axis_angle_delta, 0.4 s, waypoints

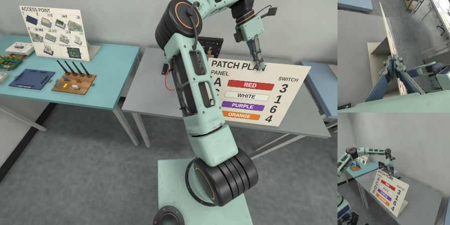R 446 -285 256, -52 -49 -70, -85 17 51, 2. Base. Camera -12 131 639, 53 -3 -85, -6 -100 0

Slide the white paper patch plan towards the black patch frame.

position: 0.0 0.0 -0.1; rotation: -0.55 -0.56 -0.62 0.1; gripper: 3.0
base: 0.0 0.0 0.0
